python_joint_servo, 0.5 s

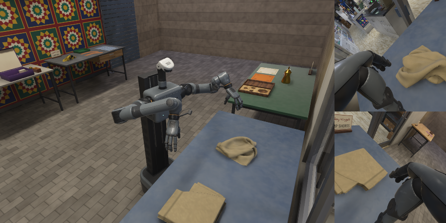R joints 81 87 -54 105 -107 106 -89, 527 -304 300, 4 7 -100, 51 -86 -4, 96, tips 17 -13 122, 29 106 123, 6 107 125, -18 107 121. L joints 18 75 13 134 73 -96 44, 481 312 291, 0 0 -100, -100 0 0, 96, tips 17 13 122, 29 -106 123, 6 -107 125, -18 -107 121. Torso joints 587. Base. Camera 1268 -963 1071, -67 55 -49, 65 76 -5
right.servo_j([1.419, 1.523, -0.947, 1.831, -1.870, 1.858, -1.557])
right.gripper.move(0.096)
right.move_thumb(0.017, -0.013, 0.122)
right.move_index(0.029, 0.106, 0.123)
right.move_middle(0.006, 0.107, 0.125)
right.move_ring(-0.018, 0.107, 0.121)
left.servo_j([0.313, 1.312, 0.225, 2.346, 1.274, -1.682, 0.768])
left.gripper.move(0.096)
left.move_thumb(0.017, 0.013, 0.122)
left.move_index(0.029, -0.106, 0.123)
left.move_middle(0.006, -0.107, 0.125)
left.move_ring(-0.018, -0.107, 0.121)
torso.move(0.587)
base.move(0.000, 0.000, 0.000)

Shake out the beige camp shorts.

right.servo_j([1.306, 1.687, -0.853, 1.939, -1.657, 1.485, -1.673])
left.servo_j([0.617, 1.266, -0.286, 2.348, 1.079, -1.601, 0.986])
torso.move(0.586)
